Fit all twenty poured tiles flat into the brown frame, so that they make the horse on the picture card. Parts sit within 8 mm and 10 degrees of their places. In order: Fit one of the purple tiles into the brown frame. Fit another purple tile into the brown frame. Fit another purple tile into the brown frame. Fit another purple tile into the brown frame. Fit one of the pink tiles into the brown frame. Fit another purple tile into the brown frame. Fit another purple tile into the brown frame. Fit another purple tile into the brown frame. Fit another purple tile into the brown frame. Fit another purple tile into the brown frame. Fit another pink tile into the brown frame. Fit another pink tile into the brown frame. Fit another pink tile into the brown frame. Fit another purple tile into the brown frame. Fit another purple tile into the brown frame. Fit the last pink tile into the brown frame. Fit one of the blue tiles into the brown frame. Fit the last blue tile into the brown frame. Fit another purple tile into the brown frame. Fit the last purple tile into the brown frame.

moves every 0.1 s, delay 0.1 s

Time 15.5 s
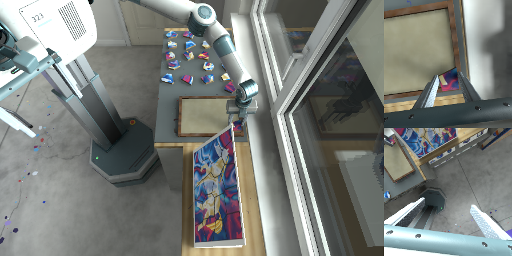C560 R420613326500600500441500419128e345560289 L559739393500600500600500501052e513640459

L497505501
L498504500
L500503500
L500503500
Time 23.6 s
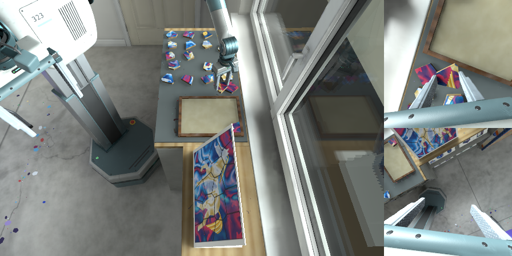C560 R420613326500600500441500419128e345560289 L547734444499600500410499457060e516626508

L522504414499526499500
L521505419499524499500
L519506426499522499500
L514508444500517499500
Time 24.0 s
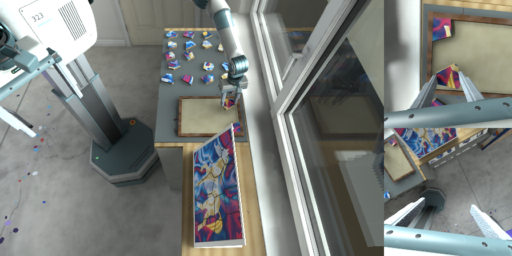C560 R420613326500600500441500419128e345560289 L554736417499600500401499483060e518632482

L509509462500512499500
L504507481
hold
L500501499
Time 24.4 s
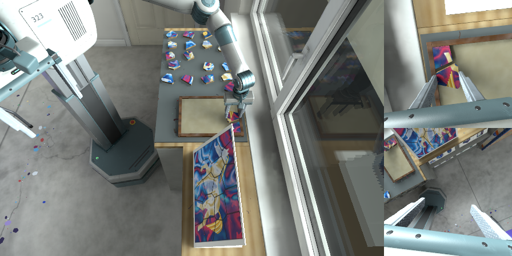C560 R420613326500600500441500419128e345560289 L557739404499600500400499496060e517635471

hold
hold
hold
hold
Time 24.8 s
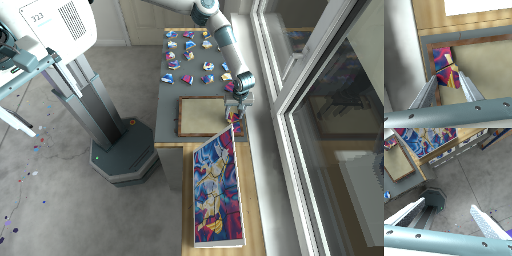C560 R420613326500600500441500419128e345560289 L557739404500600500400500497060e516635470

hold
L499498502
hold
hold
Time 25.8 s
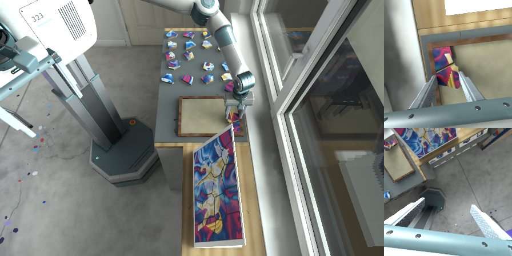C560 R420613326500600500441500419128e345560289 L557740404500600500400500497060e516636470

L500505501
L500505501
L500504500
L500504500
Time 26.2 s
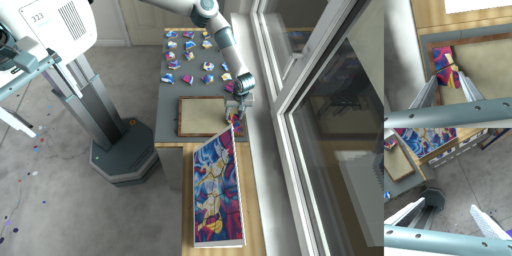C560 R420613326500600500441500419128e345560289 L558742404499600500400499498060e516637469

L500503500
L499503500
L499503500
hold
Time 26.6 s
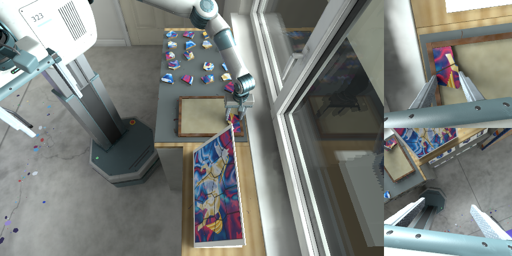C560 R420613326500600500441500419128e345560289 L558743404499600500400499498060e515638468

hold
hold
L499500501500500500510
L499500501500500499508
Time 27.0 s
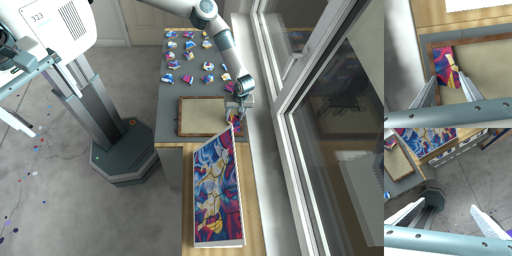C560 R420613326500600500441500419128e345560289 L558744404500600500400500498064e515638468

L499498501
L499492502
L498485507
L495480522499499500500
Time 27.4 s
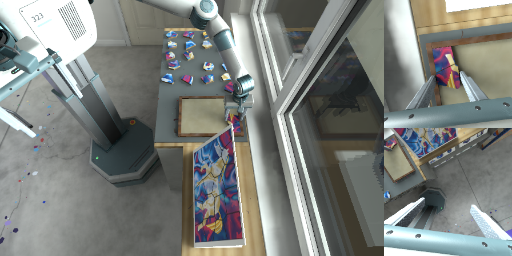C560 R420613326500600500441500419128e345560289 L558743404500600500400500498068e516637469

L492478541
L489482561500498501500e506479563
L487487574500497501500e502481571
L486492581500496501500e497484574
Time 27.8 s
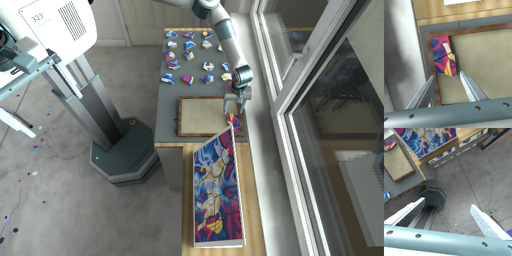C560 R420613326500600500441500419128e345561289 L556737417501600500400501496068e518631487

L484494584500496501500e492486575
L484495584500497501500
L484495584500497501500
L484495584500497501500
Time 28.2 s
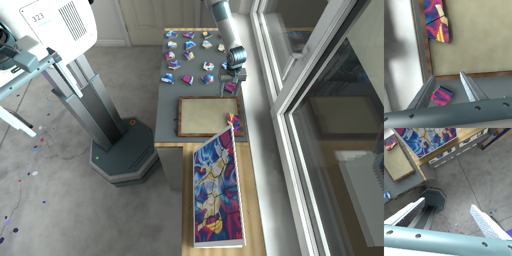C560 R420613327500600500441500419128e345561289 L552735443501600500400501492068e515626512

L484495584500496501500
L484495584
L484496584500496500500
L484497584501496500500
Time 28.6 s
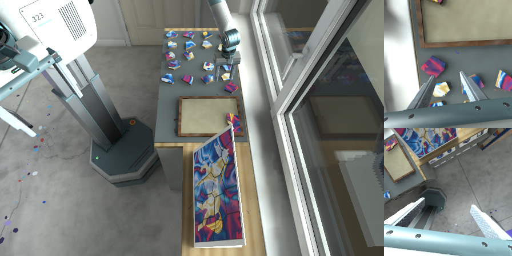C560 R420613327500600500441500419128e345561289 L548734470500600499401500489068e506622535

L485498584501496500500
L485499584500497500500
L485500584500497501500
L485501584500497500500
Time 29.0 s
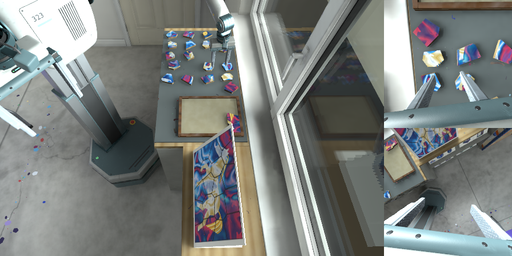C560 R420613327500600500441500419128e345561289 L544734497500600500401500485068e495618552

L485502583501496500500
L484502583501496500500
L484502583500496500500
L485503584500497500500
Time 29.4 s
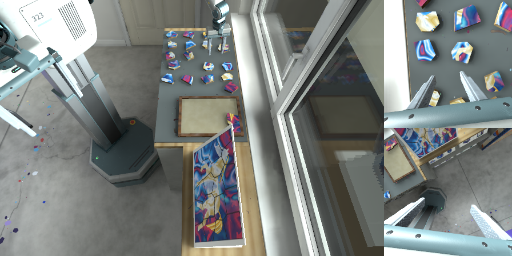C560 R420613327500600500441500419128e345561289 L539735524500600500402500481068e483614564

L485503584500497500500
L485503584500497500500
Re502500500 L485503583501496500500e478493516
L486505579
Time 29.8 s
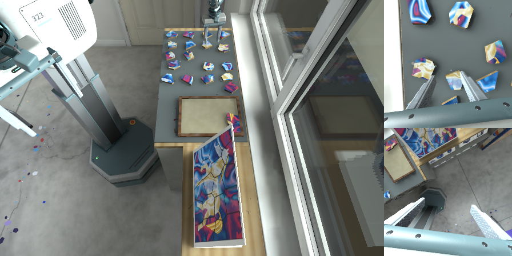C560 R420613327500600500441500419128e345561289 L536736547500600499402499478068e477611569

L487508569501497499500
L490512551
L493514532
L497510516
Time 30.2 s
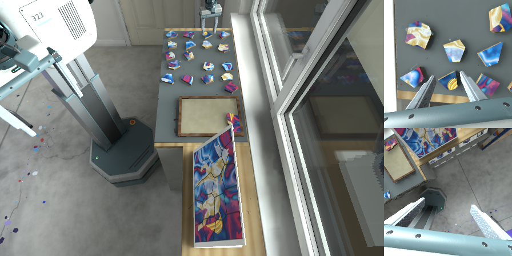C560 R420613327500600500441500419128e345561289 L532740571500600500403500475068e473611572

L498505507
hold
hold
hold
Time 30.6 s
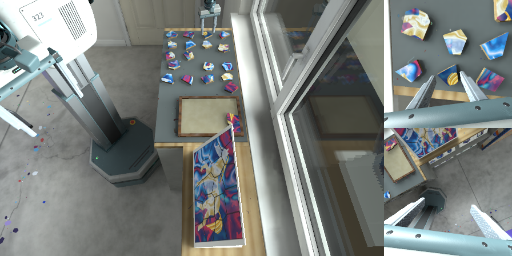C560 R420613327500600500441500419128e345561289 L532742574500600500403500474068e474611571

hold
hold
hold
L499499498
hold
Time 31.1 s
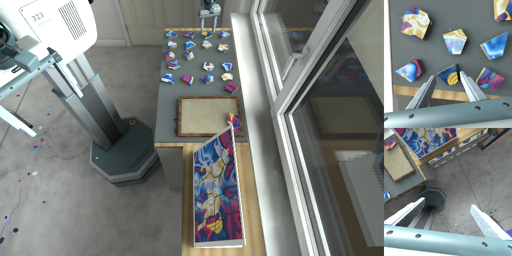C560 R420613327500600500441500419128e345561289 L531742574500600500403500474068e474611571

L498499498
hold
L498498499
hold
hold
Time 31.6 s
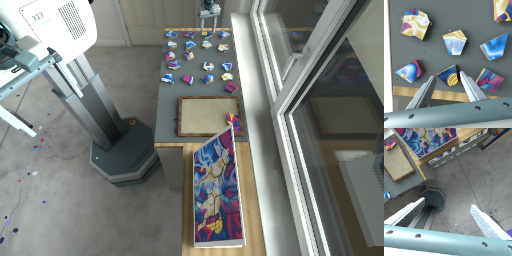C560 R420613327500600500441500419128e345561289 L531742574500600500403500474068e474611571

hold
L501502500500499500500
L503505501
L502507501
L501507500
L500507500
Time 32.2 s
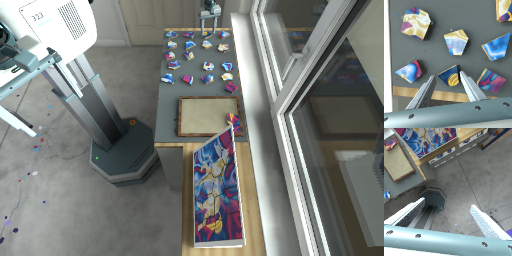C560 R420613327500600500441500419128e345561289 L532744574500600500404500474068e476612570

L499506500
L498504500
L498501499500500500460
L499500499500500500460
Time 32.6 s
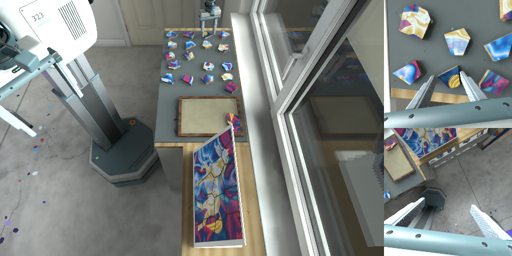C560 R420613327500600500441500419128e345561289 L532746574500600500404500474068e477613569

L499499499500500500460
L499499500500500500490
L499498500500500500490
L499492499500500500490
L500484496500499499500
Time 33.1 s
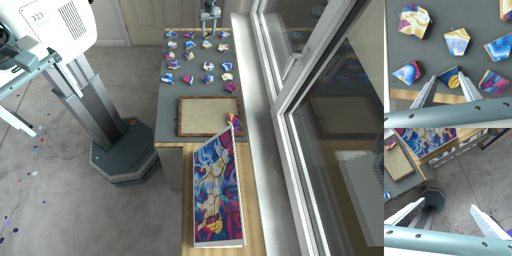C560 R420613327500600500441500419128e345561289 L532746574500600500404500474058e477613569

L502476481500497499500
L505472463500494500500
L509475444500490500500
L513482430500488500500
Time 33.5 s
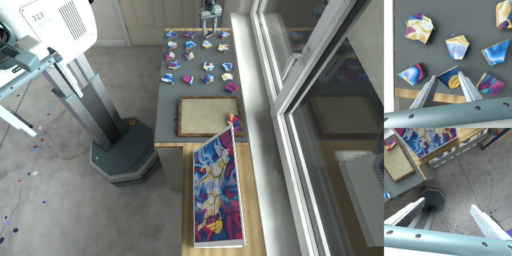C560 R420613327500600500441500419128e345561289 L533741569500600500404500471058e474611571

L515488422500486500500
L516492417499486500500
L515493416499485500500
L515493417500485500500
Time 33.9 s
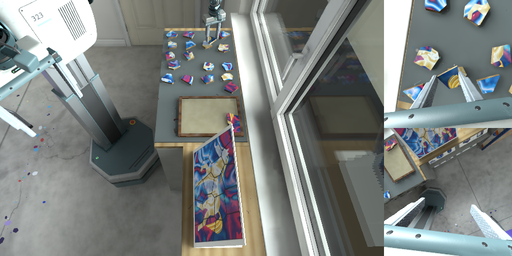C560 R420613327500600500441500419128e345561289 L538736546500600500409500458058e478612568

L514493417500485500500
L514494416500486500500e537511465
L514495416499486500500
L516495416500486500500
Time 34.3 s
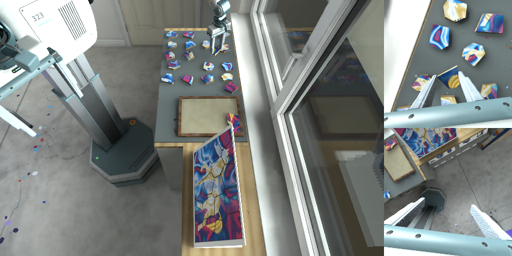C560 R420613327500600500441500419128e345561289 L543735516500600500419500442058e491617557

L515496416500485500500
L515498416500485499500
L515499416500485499500
L515500416500486499500
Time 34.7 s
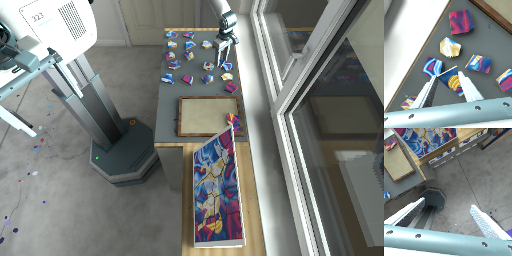C560 R420613327500600500441500419128e345560289 L548734489500600500429500429058e503621541

L514501417500486500500e534513435
L514502416499486499500e532511431
L514503416499485499500e529512427
L514503416500485499500e524514425
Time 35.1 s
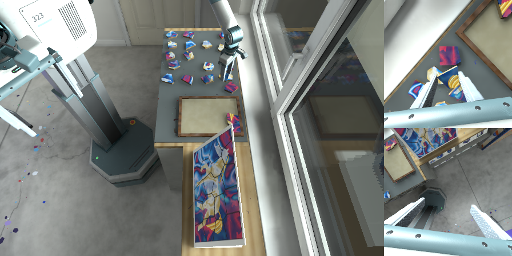C560 R420613327500600500441500419128e345560289 L553735463500600500441500419058e513624521

L515503417500485499500
L515502417500486499500
L513503422500487499500
L512504429500488499500
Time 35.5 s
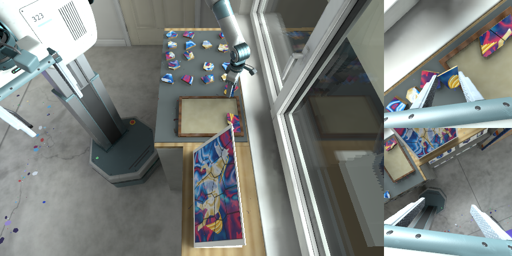C560 R420613326500600500441500419128e345560289 L558736439500600500454500411058e517628503

L508507447499491499500
L505508465499494500500
L502507482
hold
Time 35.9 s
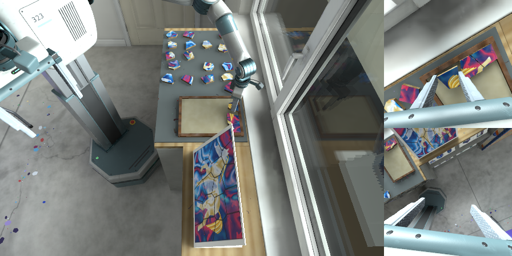C560 R420613326500600500441500419128e345560289 L561739419500600500464500407058e518633482

L499500498500499499500
L499499500
hold
L499499501500500500500
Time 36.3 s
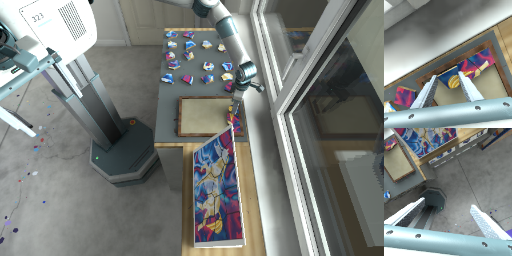C560 R420613327500600500441500419128e345560289 L561739418500600500465500406058e518633481

hold
L498502502
L498505502
L498507502500501500500
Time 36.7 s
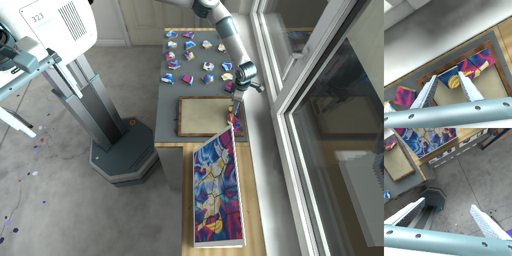C560 R420613326500600500441500419128e345560289 L561740418500600500465500406058e518634481

L498506501
L499504500
L499502499
L500502498
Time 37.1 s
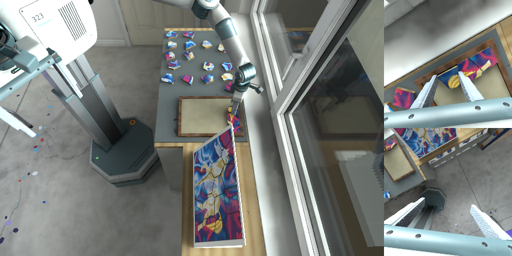C560 R420613326500600500441500419128e345560289 L561742418500600500464500407058e517635481

hold
hold
hold
hold
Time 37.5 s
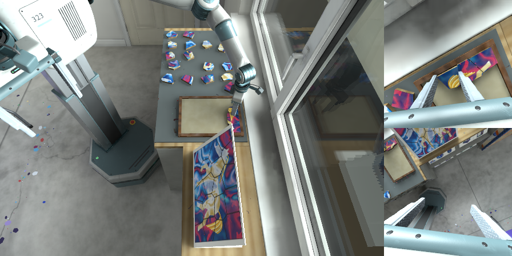C560 R420613326500600500441500419128e345560289 L561743418500600500464500407058e517636480

L499500500500500500510
L499500500500500500509
L499500500
hold
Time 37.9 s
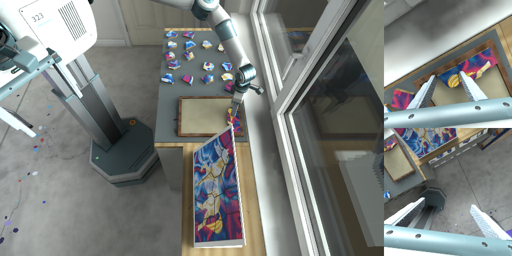C560 R420613326500600500441500419128e345560289 L561743417500600500464500407067e517636480

L499496502
L498490504500501500500
L491483514500507500500
L481479531500517500500
L470480550500527500506
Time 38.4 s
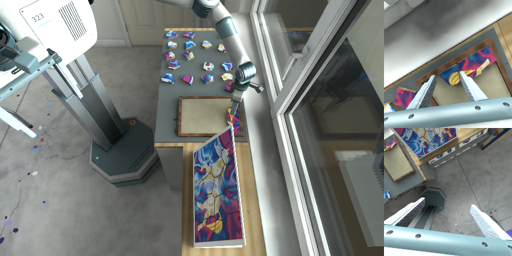C560 R420613326500600500441500419128e345560289 L560740419500600500461500408067e518634482

L462484564500535500500e496477571
L457488572500540500506
L454493575500542500500
L452498576500543501507
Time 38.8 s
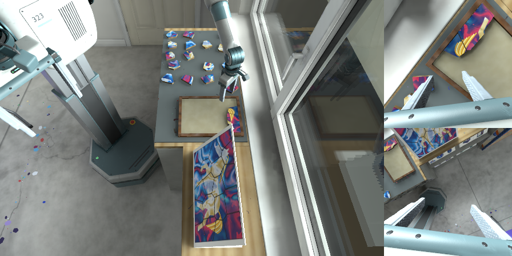C560 R420613327500600500441500419128e345561289 L549735439501600500430500429079e517627504

L452502577500543501500
L454507574500542501500
L456510570501540501500e473492556
L464513556501532501500e478494541
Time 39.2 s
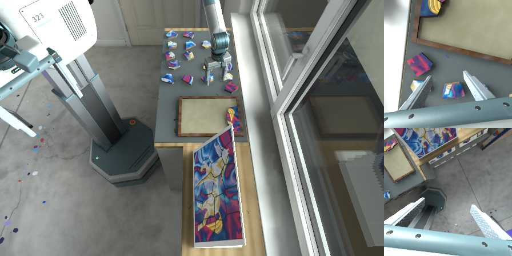C560 R420613327500600500441500419128e345561289 L534737466501600499403501474086e507622533

L475516539501522501500
L485514521500512501500
L492510510
hold
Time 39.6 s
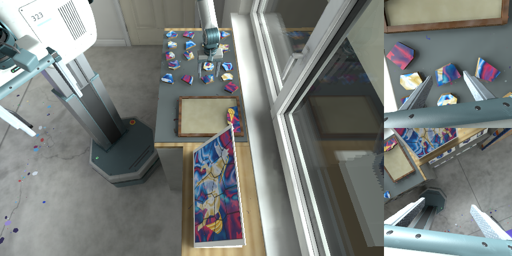C560 R420613327500600500441500419128e345560289 L528741476500600500400500493086e503622539

L498500501500501500500
hold
hold
hold
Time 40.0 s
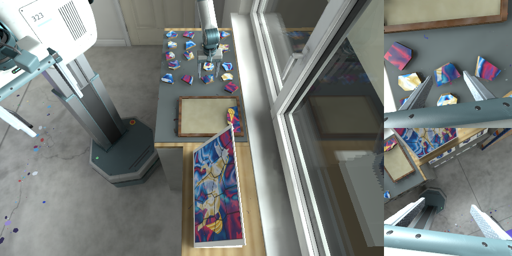C560 R420613327500600500441500419128e345560289 L527742476500600500400500494086e503622540

L500505501
L500511501500499500500
L500513501
L499511500
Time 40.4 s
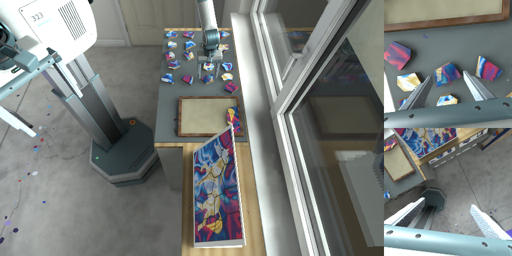C560 R420613327500600500441500419128e345560289 L527744476500600500400500494086e503623539

L499506500
L499502500500500500460
L499500501500500500460
L499499500500500500460
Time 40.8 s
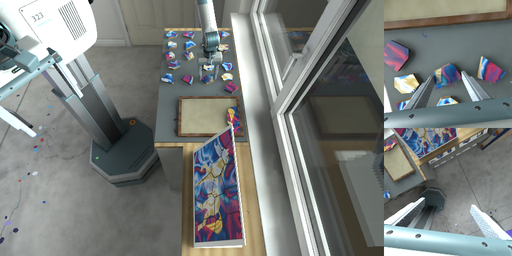C560 R420613327500600500441500419128e345560289 L528746476500600500400500494076e504624538

L499499500500500500490
L499498500500500500490
L499492499500499499490
L500484496500496499500
L502475482500484500500
L506471465500469500500
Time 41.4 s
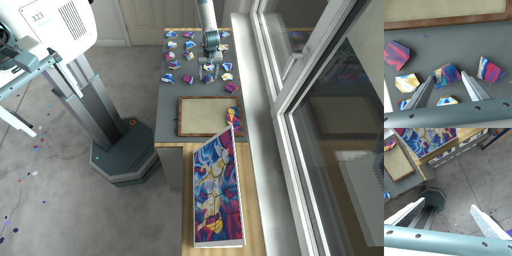C560 R420613327500600500441500419128e345560289 L528744476500600500400500491076e504623539

L509474448500455500500e520500465
L512480437500445500500e524503454
L513486432500440500500
L513490430500437500500
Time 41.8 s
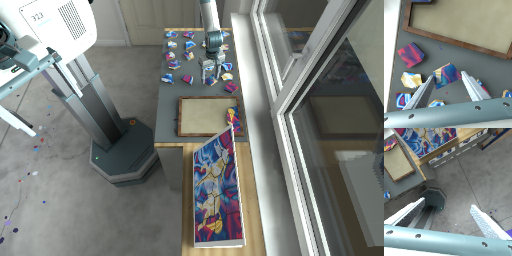C560 R420613327500600500441500419128e345561289 L530737463500600500412500453076e508623531

L513493430500437500500
L512494430500436500500e518513438
L512496430500436500500e515514436
L513498430500436499500e513513432
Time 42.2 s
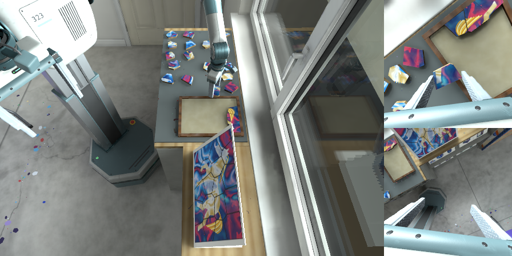C560 R420613327500600500441500419128e345560289 L535734438499600500471500404076e516628508

L513501429500436499500
L513503429500436499500
L513504429500436499500
L513504430500437499500
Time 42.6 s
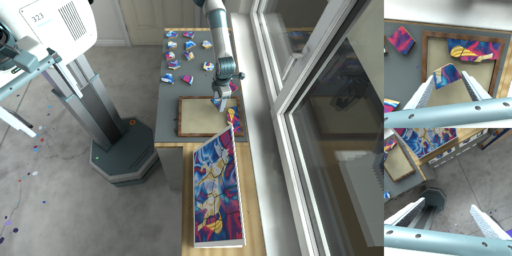C560 R420613326500600500441500419128e345561289 L540735415499600500540500409076e518633487

L512505434499440499500
L510506440499445499500
L508508455499457499500
L505509469500471499500
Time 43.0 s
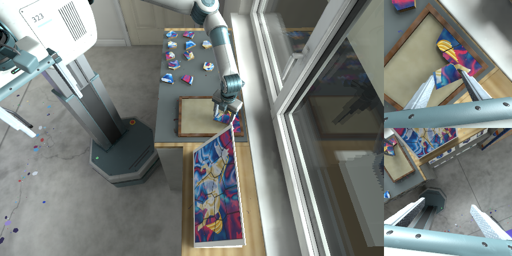C560 R420613326500600500441500419128e345560289 L543737396499600500584501446076e516637471

L503507484500484499500
hold
L500501499
hold
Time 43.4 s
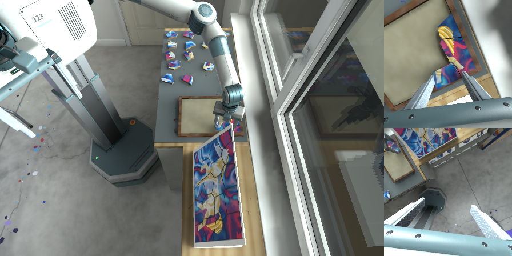C560 R420613326500600500441500419128e345561289 L545739388500600500595500469076e514640461

hold
hold
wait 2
L500499502
L500499503
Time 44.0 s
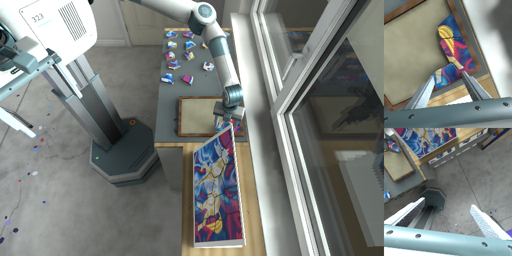C560 R420613326500600500441500419128e345561289 L545739388500600500595500470076e514640461

hold
hold
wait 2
L497500501
L495501501500499500500
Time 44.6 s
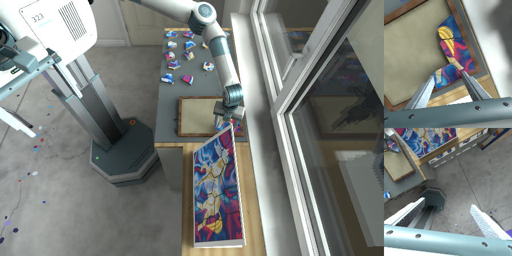C560 R420613326500600500441500419128e345561289 L545740388500600500595500470076e514640461

L495502501
L497502501
L498503501
L499504500
